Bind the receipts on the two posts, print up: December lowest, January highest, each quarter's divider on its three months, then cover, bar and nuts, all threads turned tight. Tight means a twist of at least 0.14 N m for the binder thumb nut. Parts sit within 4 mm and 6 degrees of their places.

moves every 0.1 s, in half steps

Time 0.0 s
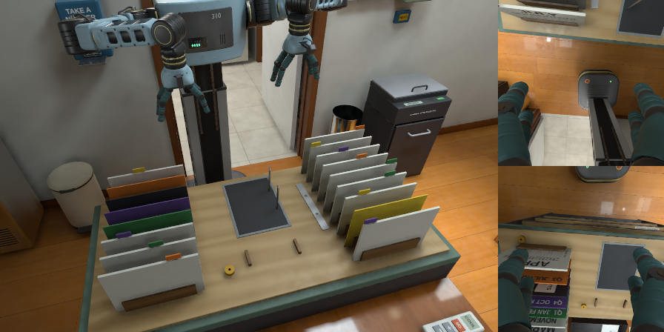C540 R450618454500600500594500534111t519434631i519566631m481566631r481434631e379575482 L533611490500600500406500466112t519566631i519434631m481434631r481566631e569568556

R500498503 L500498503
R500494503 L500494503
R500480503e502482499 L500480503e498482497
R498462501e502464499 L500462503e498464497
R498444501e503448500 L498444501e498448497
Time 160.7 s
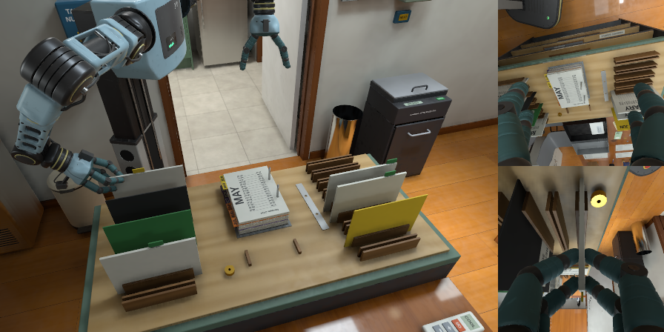C540 R402655419568571518474500596000t519493630i519508630m481508630r481493630e412560390 L509598484501597477600500506112t519566631i519434631m481434631r481566631e498540573

R497458502
R500426503
R502404503502502499500
R515404507510508493500
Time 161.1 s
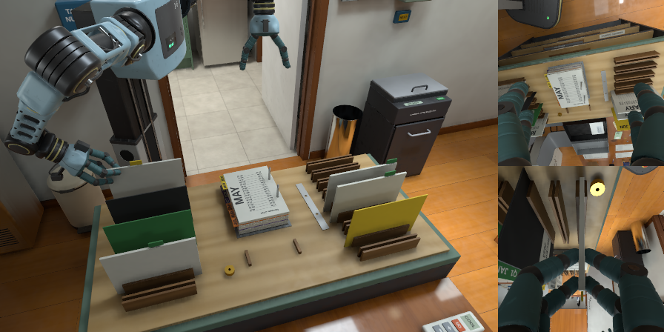C540 R402646419568571518474500597000t519494630i519508630m481508630r481493630e417554391 L509598484501597477600500506112t519566631i519434631m481434631r481566631e498540573

R531420512521516485500
R546446516530522476500
R554470517535524473500
R560490518536524471500
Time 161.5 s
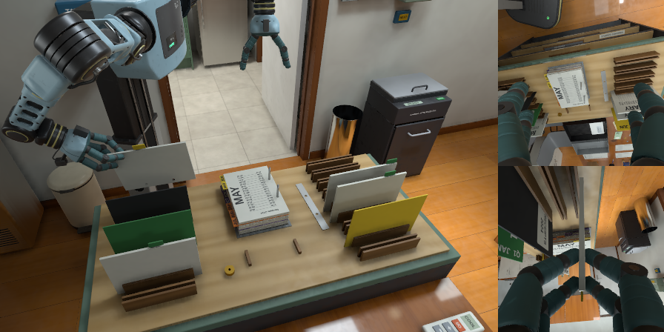C540 R409635421576562520484489598000t519494630i519508630m481508630r481493630e421550393 L509598484501597477600500506112t519566631i519434631m481434631r481566631e498540573

R564502520537524473500
R567512521537526473500
R568516522536526474500
R568520522536526474500
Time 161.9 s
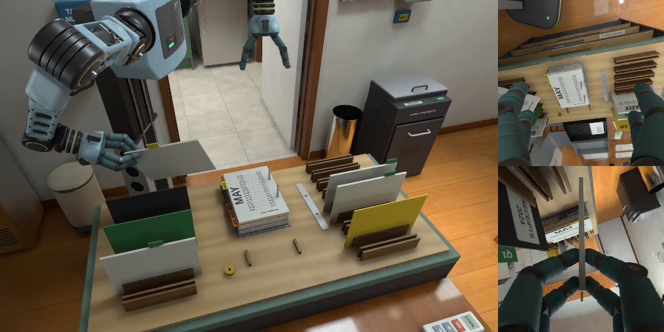C540 R420636424587546519495469595000t519494630i519508630m481508630r481493630e417553392 L509598484501597477600500506112t519566631i519434631m481434631r481566631e498540573

R568522522534526475500
R569522524534526475500
R569522524534528475500t499528480i500458463
R570520526534528475500
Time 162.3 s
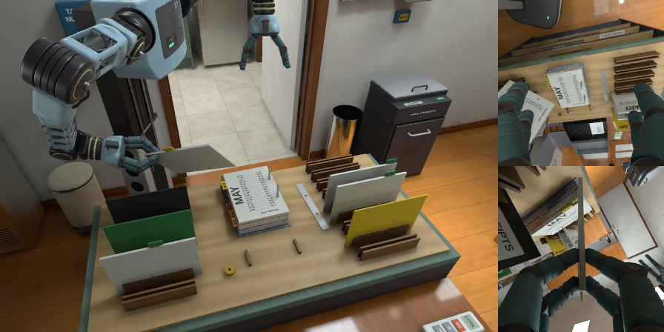C540 R432640427595530513503451587000t519494630i519508630m481508630r481493630e411561390 L509598484501597477600500506112t519566631i519434631m481434631r481566631e498540573

R570520526534528475500
R570518526535528477500
R571518527534528478500
R571514527535528480500
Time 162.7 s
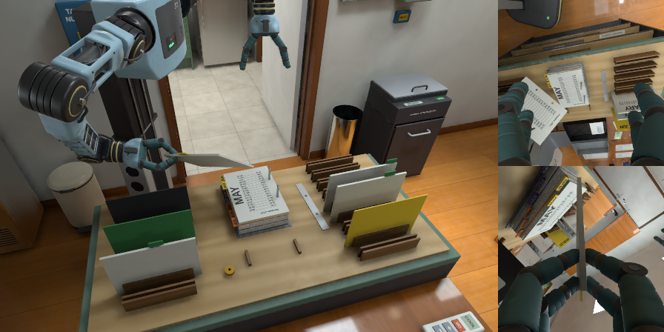C540 R444643431599515501509434574000t519494630i519508631m481508630r481493630e405571390 L509598484501597477600500506112t519566631i519434631m481434631r481566631e498540573

R571512527535530480500
R570508529535530480500
R570506529535530480500
R570504529534530483500
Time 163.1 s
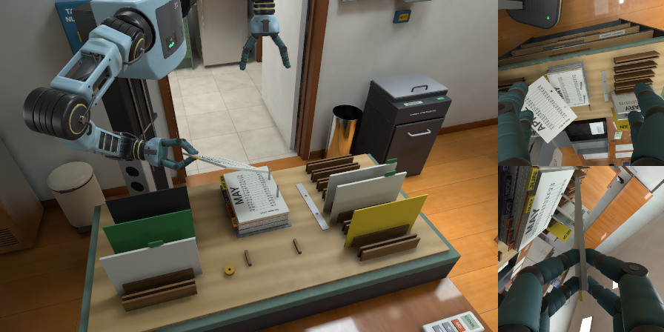C540 R457645435599505486512419557000t519494630i519509631m481508630r481493630e401584393 L509598484501597477600500506112t519566631i519434631m481434631r481566631e498540573

R570504529534530483500
R570504529536530484500
R570504529536530484500
R567506528537530486500
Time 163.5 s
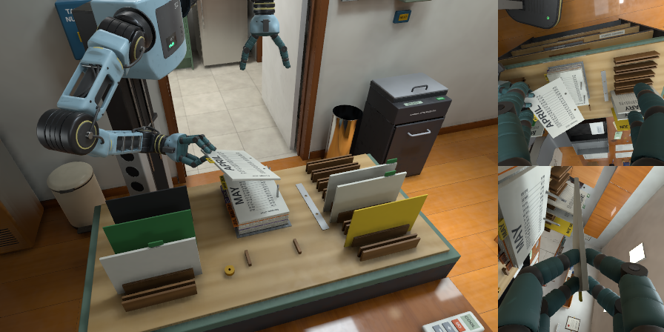C540 R469645439595500469512408537000t519494630i519509631m481508630r481493630e400599398 L509598484501597477600500506112t519566631i519434631m481434631r481566631e498540573

R564508528537530486500t500527481i500458462m500458462r500540465
R560512526533528488500e516582550
R554516523530526491500
R537524518523518494500
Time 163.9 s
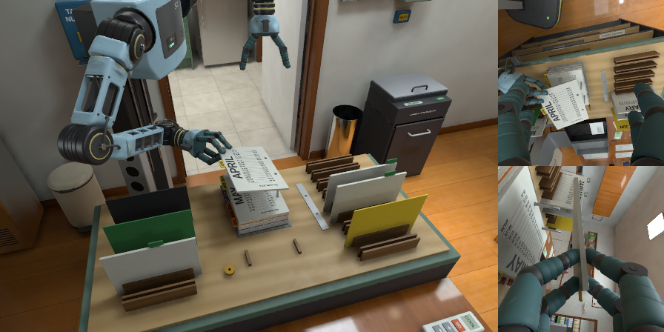C540 R479648442588501453510402516000t519494629i519509631m481508630r481493630e401613406 L509598484501597477600500506112t519566631i519434631m481434631r481566631e498540573

R520530510
R505526506
hold
R497504502
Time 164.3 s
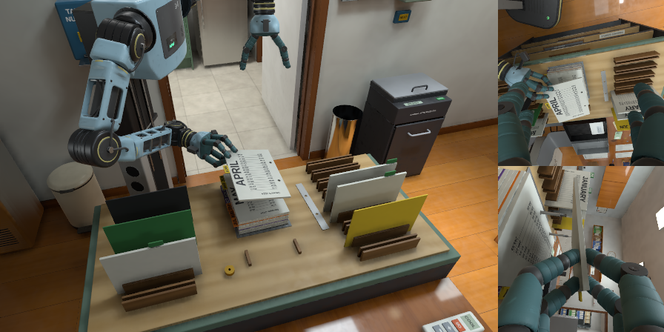C540 R482652443586503450509401510000t519494629i519509631m481508630r481493630e402618410 L509598484501597477600500506112t519566631i519434631m481434631r481566631e498540573

hold
hold
hold
R497506502496500498500t500527483
R497514502492500496500
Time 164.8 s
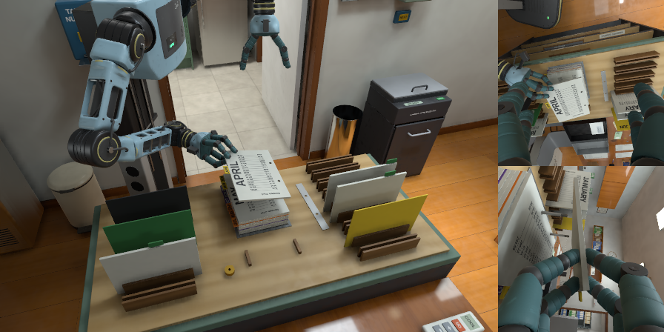C540 R482652443586503450509401510000t519494629i519509631m481508630r481493630e402618410 L509598484501597477600500506112t519566631i519434631m481434631r481566631e498540573

R497516502
R497512502
R497510502
R497512502
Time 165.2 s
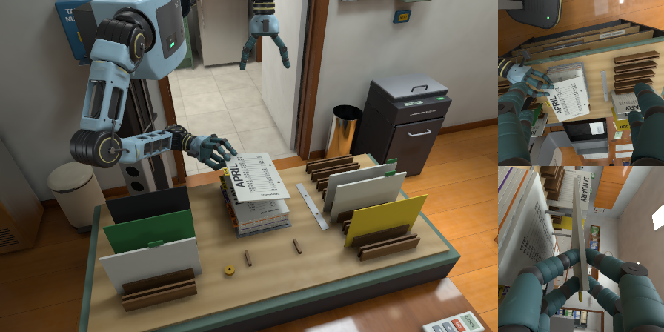C540 R482655443586500450508401513000t519494630i519509631m481508630r481493630e402619412 L509598484501597477600500506112t519566631i519434631m481434631r481566631e498540573

R497518502i500457461m500458461
R497522502
R498524504
R500522503
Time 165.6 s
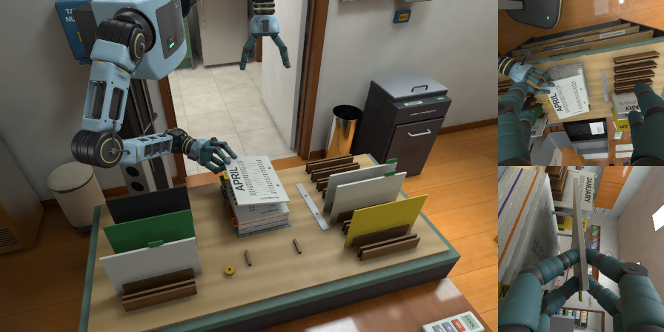C540 R481658443586500450508401513000t519494630i519509631m481508630r481493630e402620413 L509598484501597477600500506112t519566631i519434631m481434631r481566631e498540573

R500514503
hold
hold
hold
Rt500521488i500465473m500465473r500533476
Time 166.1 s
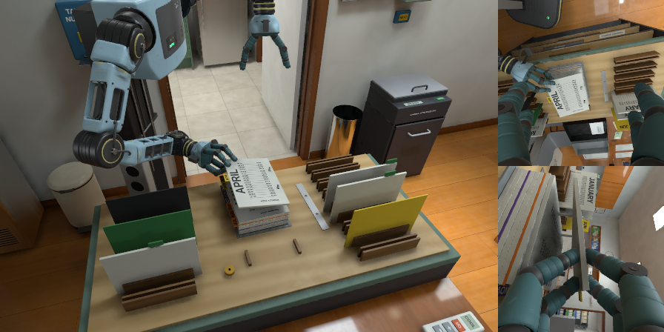C540 R482660443586501450508401513000t519494630i519508631m481508630r481493630e402621414 L509598484501597477600500506112t519566631i519434631m481434631r481566631e498540573

Rt500507497i500486493m500486493r500513494
Rt500499500i500501500m500501500r500499500
Rt500497500i500503500m500503500r500497500
Rt500495500i500504500m500504500r500495500
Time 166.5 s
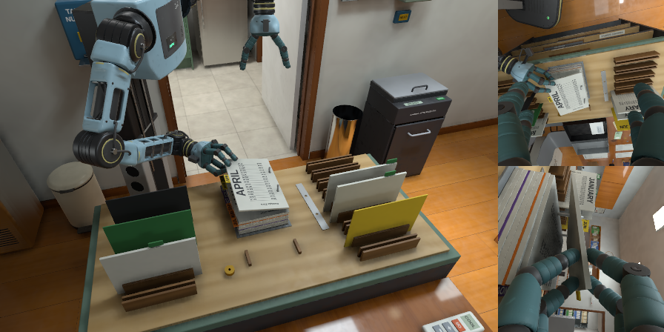C540 R482660443586500450508401513004t519491630i519512631m481511631r481490631e402621414 L509598484501597477600500506112t519566631i519434631m481434631r481566631e498540573

R497498502t500492500i500505499m500506499r500493500
Rt500493501i500505500m500505500r500493500
Ri500503500r500494500
hold
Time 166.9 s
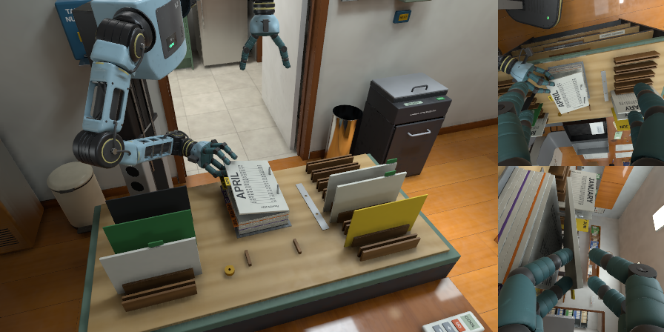C540 R481660443586500450508401513016t519484631i519516631m481516631r481482631e402621414 L509598484501597477600500506112t519566631i519434631m481434631r481566631e498540573

hold
R498496501
Rr500501500
R495494504r500502500
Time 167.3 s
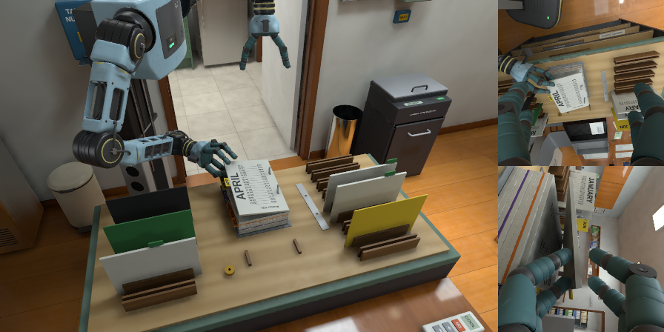C540 R481660443586500450508401513016t519483631i519516631m481516631r481480631e402621414 L509598484501597477600500506112t519566631i519434631m481434631r481566631e498540573

R478496511t499500500
R458496518r500503500
R440498526r500503500
R436496531498500501500r500503500
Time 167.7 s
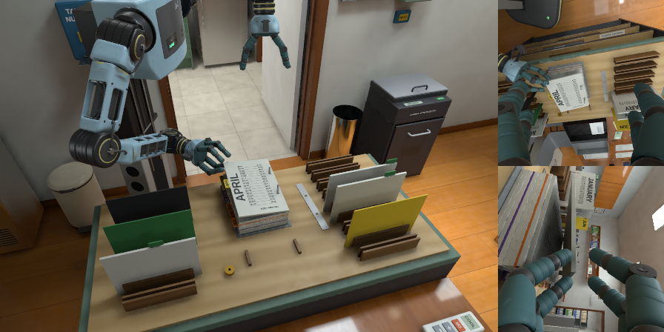C540 R476660445587500450508401513017t518483631i519516631m481516631r481482631e400620414 L509598484501597477600500506112t519566631i519434631m481434631r481566631e498540573

R465484547492496506500t501501500
R507468561484490512500e508514514
R551454567476484518500e524516510
R577448563472480523500e536512501
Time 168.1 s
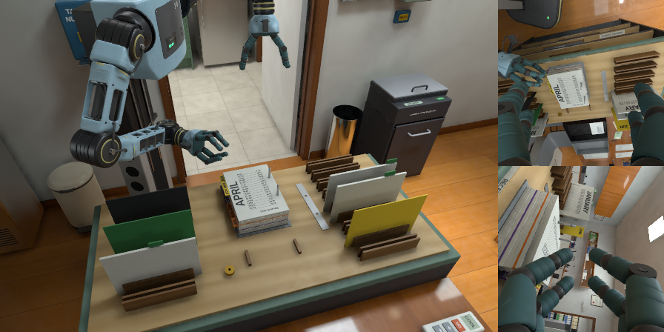C540 R476655455589502455514404523016t519484631i519516631m481516631r481484631e400622416 L509598484501597477600500506112t519566631i519434631m481434631r481566631e498540573

R590450543469476525500
R595454523467472526500r500499500
R599460500465472527500
R599464483467470529500
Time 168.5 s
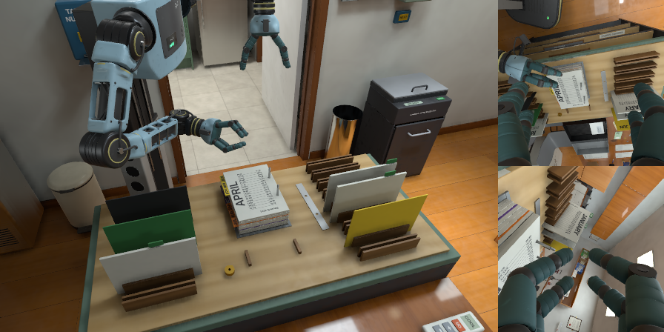C540 R490649459593508465523411540016t519484631i519516631m481516631r481483631e406622413 L509598485501597477600500506112t519566631i519434631m481434631r481566631e498540573

R598468469468470528500
R594472457469470529500
R592476446469472529500
R588478437469472529500
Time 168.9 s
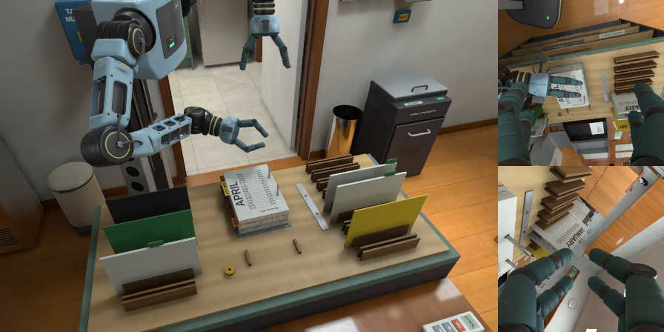C540 R509644452596520480529427562016t519484631i519516631m481516631r481483631e413613405 L509598484501597477600500506112t519566631i519434631m481434631r481566631e498540573

R583478430469472529500
R579480425471472531500
R573482420472472530500
R568484416473472532500
